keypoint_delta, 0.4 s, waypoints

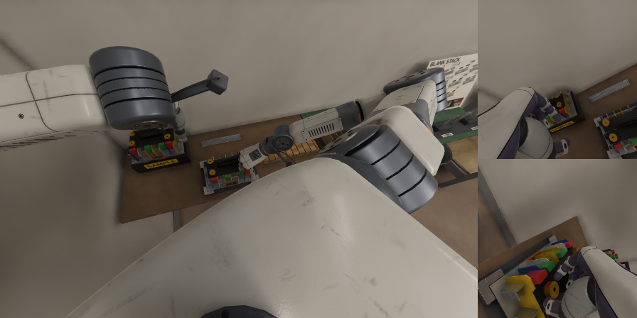R 30 627 319, -22 93 30, -83 -2 -55, 18, tips 15 24 124, 15 70 125, 6 43 68, -10 41 59, -22 40 54. L -144 317 255, 0 100 0, 41 0 -91, 15, tips 15 -26 124, 15 -68 126, 7 -44 74, -10 -40 66, -22 -39 59. Base. Head -38 61. Camera 735, 0 87 49, 100 0 0

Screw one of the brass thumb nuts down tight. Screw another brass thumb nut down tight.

R500442500505500502497500497t500500500i500500500m500500506r500499507l501499506 L500500500t500500500i500501500m500500499r500500500l500500500 B500500500
